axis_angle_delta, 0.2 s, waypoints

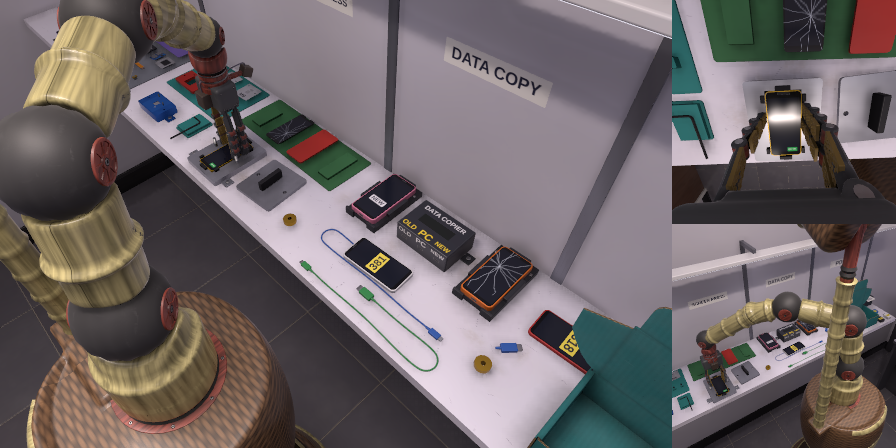R 469 439 938, 0 0 -100, -4 -100 0, 58. Camera 9 -447 1723, 43 49 -75, 71 -70 -5

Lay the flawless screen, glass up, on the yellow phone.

position: 0.0 0.0 0.0; gripper: 5.8
